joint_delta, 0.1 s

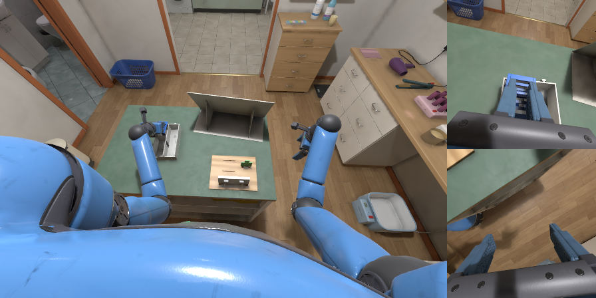R joints 7 23 95 7 -111 96, 578 -254 116, 13 9 -99, 98 -18 11, 94. L joints 35 9 99 21 -62 154, 583 477 106, 75 14 -64, 18 -98 0, 21. Torso joints 739. Base. Camera 97 15 790, 51 11 -85, 22 -98 0

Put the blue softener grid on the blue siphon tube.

R500500501500500500500 L491495485470532537479 B500500500
